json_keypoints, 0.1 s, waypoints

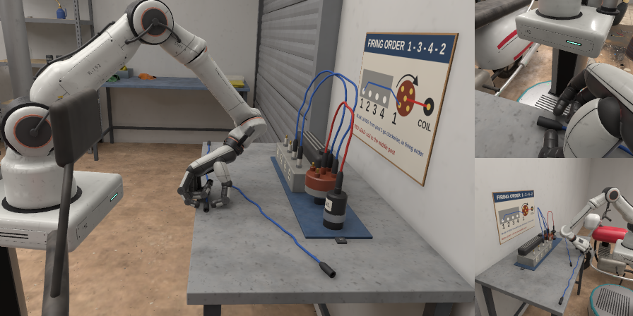R 427 158 -1, 9 -51 -85, -99 -16 0, 14, tips 24 42 154, 25 92 156, 9 62 105, -14 57 94, -30 55 84. Base. Camera 582 -747 474, -7 94 -33, 99 9 4
{"arm": {"points": [416.9, 219.3, 101.4, 444.0, 160.4, -1.1, 410.3, 155.0, -1.2], "thumb": [24.2, 41.5, 154.3], "index": [24.7, 91.9, 156.5], "middle": [8.7, 61.9, 105.1], "ring": [-14.3, 57.1, 93.7], "little": [-30.1, 54.9, 84.2]}, "base": [0.0, 0.0, 0.000]}

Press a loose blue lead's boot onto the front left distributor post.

{"arm": {"points": [416.5, 219.9, 100.7, 440.9, 159.7, -1.1, 413.5, 155.5, -1.4], "thumb": [24.2, 46.4, 154.4], "index": [24.4, 86.9, 156.5], "middle": [8.6, 61.9, 105.3], "ring": [-14.4, 57.0, 93.8], "little": [-29.7, 55.3, 83.8]}, "base": [0.2, -0.5, 0.000]}
